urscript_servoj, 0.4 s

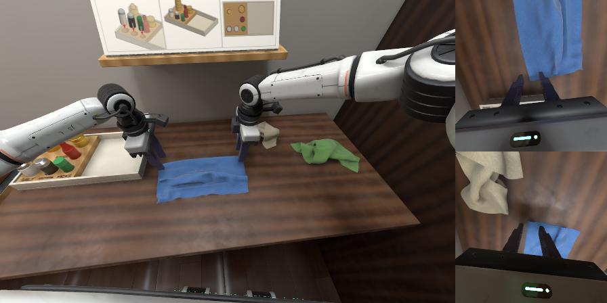R joints 102 5 -125 68 116 -59 134, 551 -22 840, 6 8 -99, -98 -17 -8, 42. L joints 64 51 -67 98 -107 88 -37, 499 261 840, 10 -6 -99, -98 -16 -9, 42. Torso joints 338. Base. Head 3 49. Camera 148 4 1304, 66 3 -75, 5 -100 0
servoj([1.7839, 0.0912, -2.1772, 1.1902, 2.0229, -1.0298, 2.3304]) # right
rq_move(171) # right
servoj([1.1183, 0.8827, -1.1647, 1.7114, -1.8686, 1.5416, -0.6539]) # left
rq_move(170) # left
set_torso([0.338])
set_base([0.000, 0.000, 0.0000])
set_head([0.0518, 0.8497])

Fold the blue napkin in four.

servoj([1.6817, 0.0050, -2.1628, 0.9746, 2.0563, -1.1381, 2.2278]) # right
servoj([1.1198, 0.8031, -1.1945, 1.5647, -1.8589, 1.5687, -0.7097]) # left
set_base([0.000, 0.000, -0.0003])
set_head([0.0504, 0.8475])
